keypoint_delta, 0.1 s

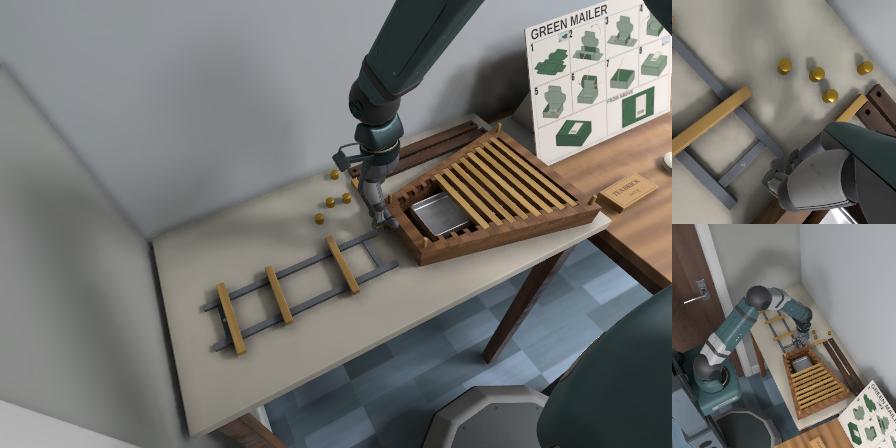R 52 544 429, 35 72 -60, -33 70 63, 0, tips 34 62 107, 20 42 64, 4 48 120. Base. Camera 594, -7 78 63, 100 9 0

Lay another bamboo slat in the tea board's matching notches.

R489492526494511507493509508t500501500i500499500m500500500 B500500500
